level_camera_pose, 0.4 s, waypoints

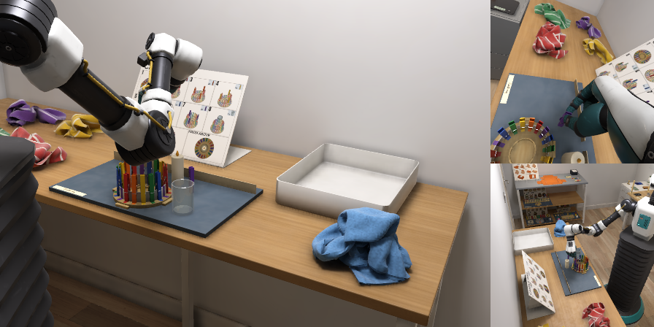R -255 397 1322, -20 97 -15, -62 -1 79, 0, tips 15 39 124, 16 55 125, 7 45 62, -10 42 56, -22 41 51. Base. Camera 586, 1 36 93, 100 -3 0
R436599580480597485438499579000t500500500i500500500m500500500r500500500l500500500 B500500500

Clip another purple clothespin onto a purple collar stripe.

R452601554485596478408495539000t502513495i503487495l501499501
